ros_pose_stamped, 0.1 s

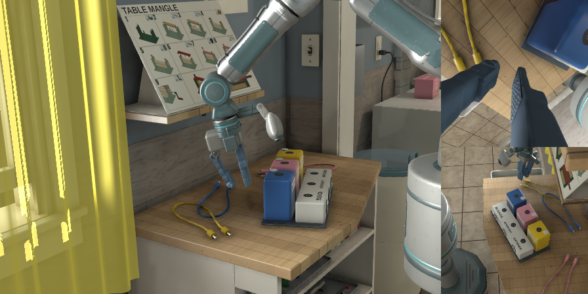R 528 210 134, -17 -18 -97, -82 -51 24, 22. Base. Camera -259 1395 596, 57 -78 -25, -82 -58 -4
pose: {position: {x: 0.5279, y: 0.2096, z: 0.1340}, orientation: {x: 0.869, y: -0.479, z: -0.032, w: 0.122}}
gripper: {position: 0.0216}
base: {forward: 0.0000, left: 0.0000, turn_left: 0.000}

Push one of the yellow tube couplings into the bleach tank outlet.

pose: {position: {x: 0.5401, y: 0.2452, z: 0.1064}, orientation: {x: 0.921, y: -0.367, z: -0.035, w: 0.128}}
base: {forward: 0.0000, left: -0.0001, turn_left: 0.000}
